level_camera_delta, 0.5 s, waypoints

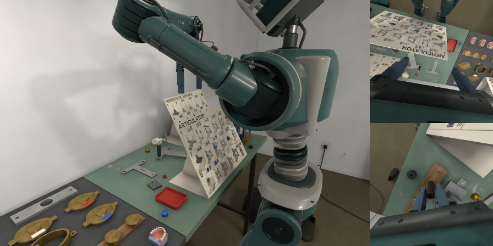R 317 458 1087, 1 100 0, -98 1 -18, 24. L 21 119 764, 1 100 0, -57 0 -82, 110. Base. Camera 510, 0 32 95, 100 1 0

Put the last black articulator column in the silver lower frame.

R500500500500500500491
